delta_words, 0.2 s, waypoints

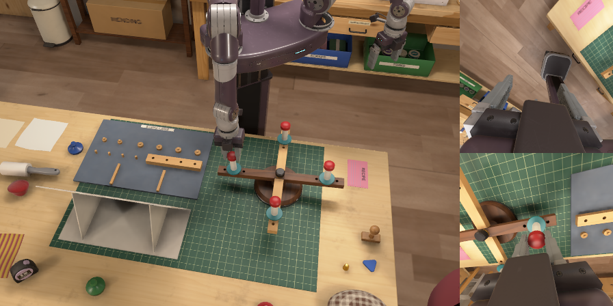R -1 1154 908, 8 100 -1, -98 8 19, 34. L 551 998 1223, 0 100 0, -91 0 -42, 94. Base. Camera 1311, -1 78 62, 100 1 0

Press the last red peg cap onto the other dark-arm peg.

R right 4 up 8 near 1 tipaway 1 tipleft 3 close 10 L near 1 B500500500
